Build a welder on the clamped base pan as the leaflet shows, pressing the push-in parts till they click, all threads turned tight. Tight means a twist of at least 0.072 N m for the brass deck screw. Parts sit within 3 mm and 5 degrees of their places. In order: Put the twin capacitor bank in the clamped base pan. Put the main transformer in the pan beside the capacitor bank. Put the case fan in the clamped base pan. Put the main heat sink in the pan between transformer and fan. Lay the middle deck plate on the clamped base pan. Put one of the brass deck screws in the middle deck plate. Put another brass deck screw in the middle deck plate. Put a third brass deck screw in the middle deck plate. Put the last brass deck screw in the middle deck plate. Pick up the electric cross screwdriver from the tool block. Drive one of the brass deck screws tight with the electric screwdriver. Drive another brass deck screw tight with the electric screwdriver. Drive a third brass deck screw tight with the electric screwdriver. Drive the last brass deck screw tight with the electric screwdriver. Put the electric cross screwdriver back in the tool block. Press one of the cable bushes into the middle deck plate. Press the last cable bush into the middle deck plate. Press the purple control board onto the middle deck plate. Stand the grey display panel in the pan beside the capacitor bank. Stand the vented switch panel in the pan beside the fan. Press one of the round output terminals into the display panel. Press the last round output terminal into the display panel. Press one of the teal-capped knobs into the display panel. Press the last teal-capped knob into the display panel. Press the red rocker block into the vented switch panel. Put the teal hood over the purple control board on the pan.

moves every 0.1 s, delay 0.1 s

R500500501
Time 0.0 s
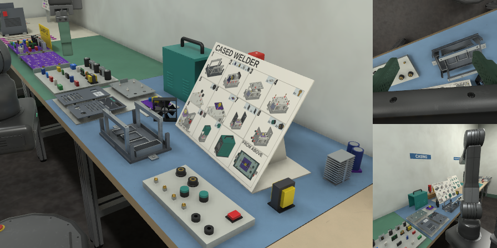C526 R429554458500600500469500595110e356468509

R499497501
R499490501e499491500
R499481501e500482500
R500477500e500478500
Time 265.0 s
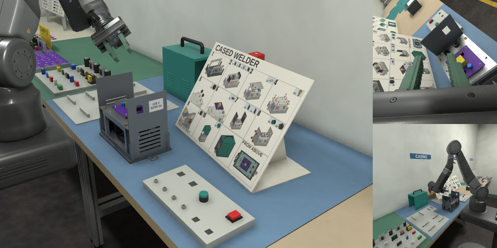C526 R453573507544541420417553482035e402472516

R526502455513503504500
R526503455513503505500
R526503456513503505500
R526502456513503504500
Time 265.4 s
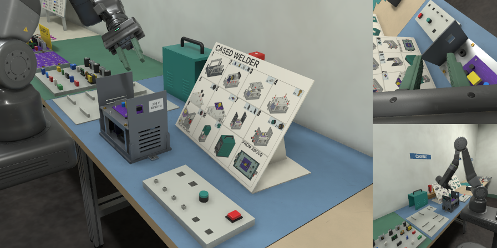C526 R464574488536559428413549496035e408464498

R526502456513503504500
R526502456513503505500
R526501457512503505500
R526501457512503504500
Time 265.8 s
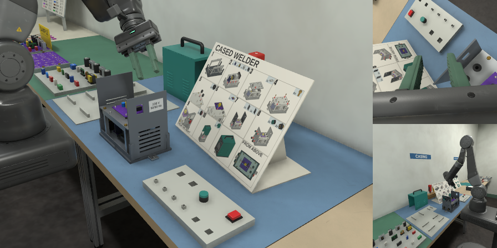C526 R475575469528575440410542510035e410459480

R526502458512503504500
R526505459513503504500
R525510460513504504500
R523519463512504504500
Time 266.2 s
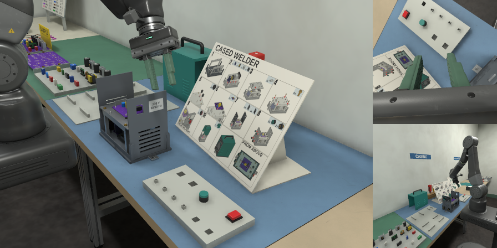C526 R486577451520586454408533522035e413458470

R522528467512503505500
R521534469512503505500
R519537470512503505500
R518537471513503504500
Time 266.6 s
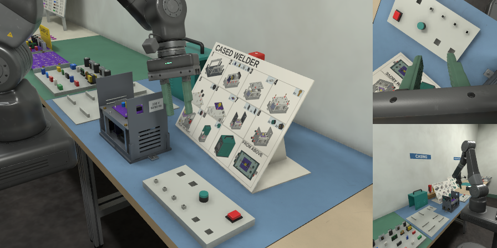C526 R495590436512595470408521532035e428463464

R518537471513504504500
R518536471512504504500
R517536472512503504500
R515535475510503504500
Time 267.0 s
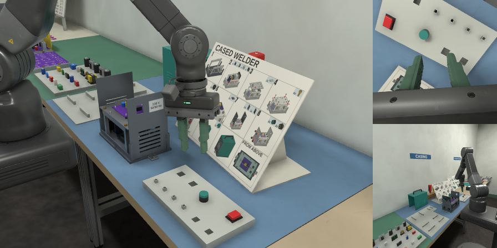C526 R503606423504599489409509540035e447473454

R512533480508502503500
R506525489505501502500
R502516495
R500507499501500500500
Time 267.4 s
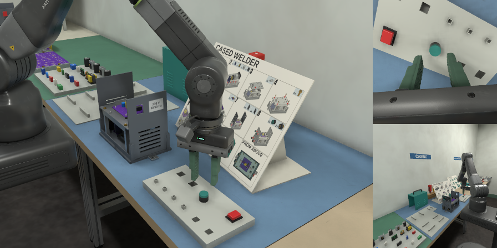C526 R508619416500600500410500543035e460484444

hold
hold
hold
R499506501
R498513501
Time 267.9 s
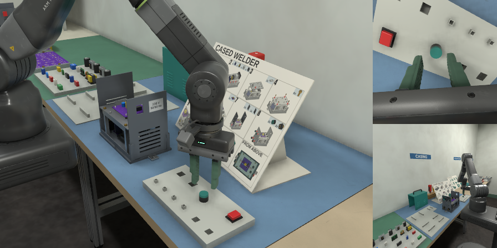C526 R508620415500600500410500543035e462486443

R498518501
R498519501
R499516501
R499510501499500499465
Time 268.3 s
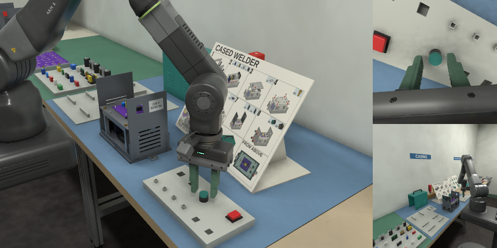C526 R508628416500600500410500543035e466490442

R499504500
R499500500500500500500
R499499500
hold
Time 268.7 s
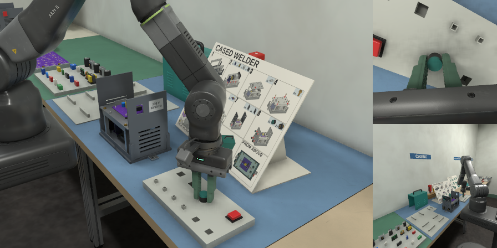C526 R508630416500600500410500543020e467492442

hold
hold
R499494500
R498488502
R492476508499499503500
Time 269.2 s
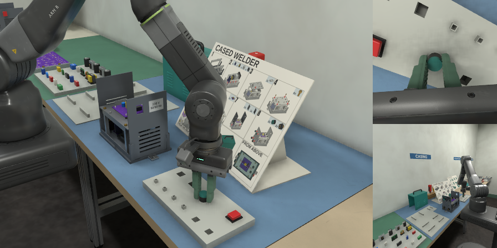C526 R508630416500600500410500543020e467492442

R486466515498498507500
R479457523497497510500
R473452530496496513500
R470448533493495515500
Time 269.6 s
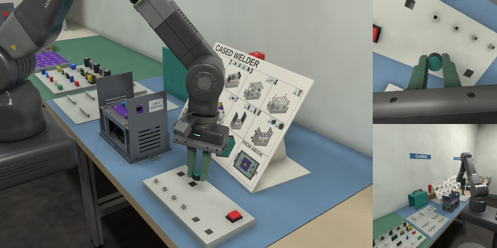C526 R502616422491600497409493540020e459482448

R469447533491495515500
R469447532490495513500
R468448532488494512500
R468453534486494511500
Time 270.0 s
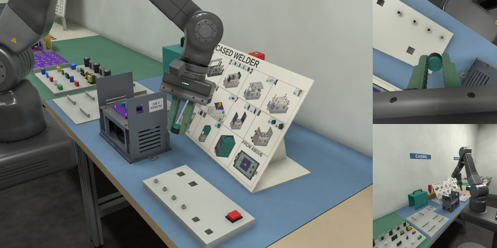C526 R490594436472595484409479535020e445471461

R467460537485494509500
R465472541483493507500
R461484545482493505500
R460493549481492503500
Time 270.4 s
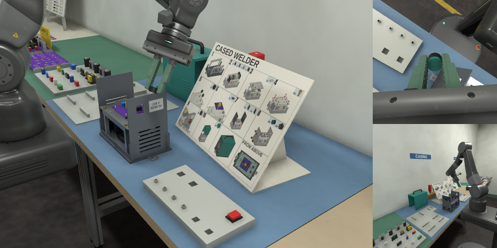C526 R476577452463584460408475532020e431464472

R460497550481491500500
R460498550481491498500
R460497550481491496500
R461497550481490493500
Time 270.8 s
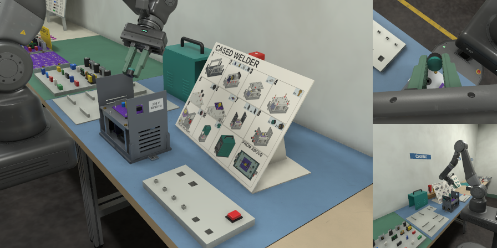C526 R460574473470568433405483525020e423465488

R462498550481488491500
R463498551482488489500
R464498552483487488500
R465498550485486486500
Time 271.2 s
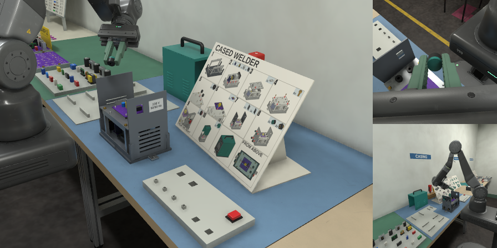C526 R444573496491549413401501511020e412469508

R467500548486486485500
R473508540488485484500
R481519531489484483500
R491534518491484482500
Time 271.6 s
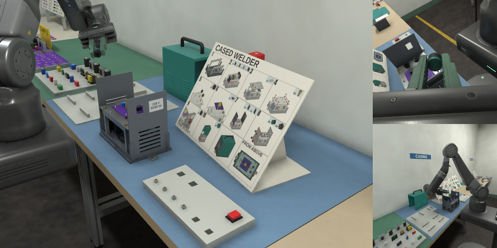C526 R431574516520528406404523486020e398479528

R500545508493484482500
R505547500495484484500
R507543496496485486500
R509530489498490490500
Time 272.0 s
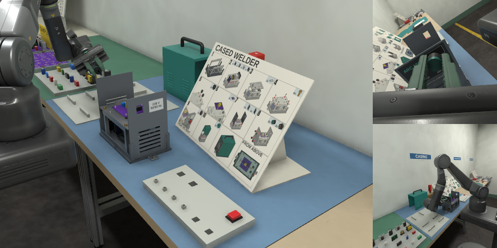C526 R430591521547507412419543461020e388500547

R511517485499494495500
R510507485500497498500
R507502489
R504500494
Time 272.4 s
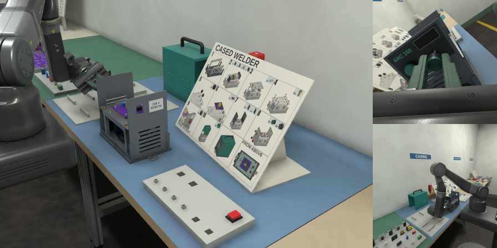C526 R434600517557499418429550451020e387510554

hold
hold
hold
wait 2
R501500497
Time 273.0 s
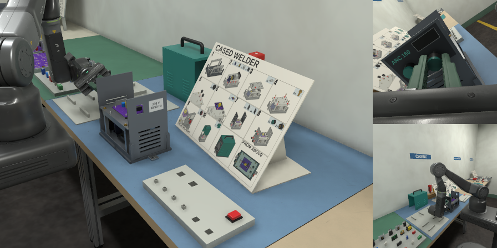C526 R435600515557500418429550451020e388510554

hold
hold
R500499499
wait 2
R500499498
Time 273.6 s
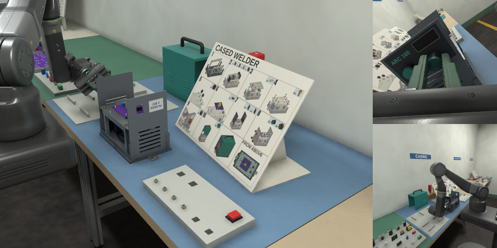C526 R435600515557500418429550451020e388510554

R501499496
R503499494
R504499493
R505499492
R505499491
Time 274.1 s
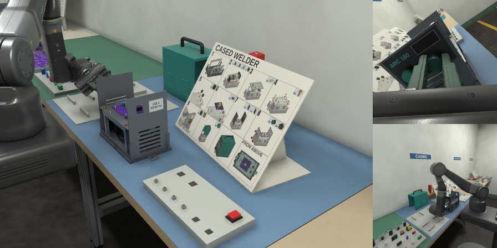C526 R436599513557500418429550451020e389510554

R506500490
R505500491
R505500492
R506500491
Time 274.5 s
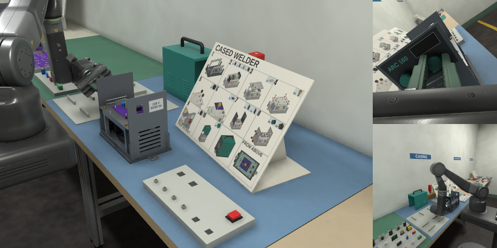C526 R437599511557500418429550451020e391509554

R506500491500500501500
hold
hold
R503500495500500500500
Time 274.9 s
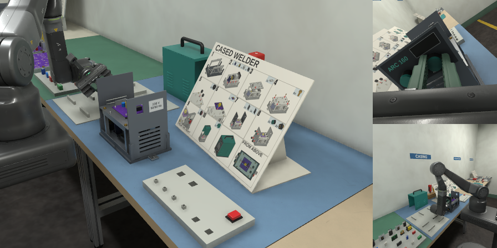C526 R437599511557500418429550451020e391509553

R500500499500500500512
R500500499
hold
hold
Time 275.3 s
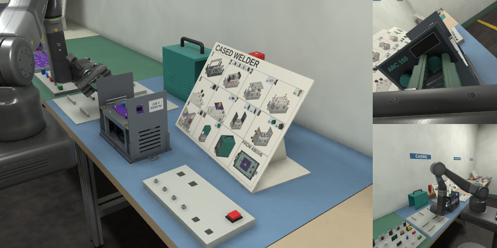C526 R437599511557500418429550451020e391509553

R499500500
R496499504
R493499509
R489497515500501500500
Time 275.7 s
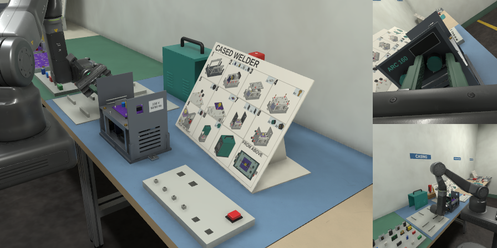C526 R437599511557500418429550451032e390509554

R486492518501502501500
R488480514502505503500
R491468507503509505500
R496458499504512506500
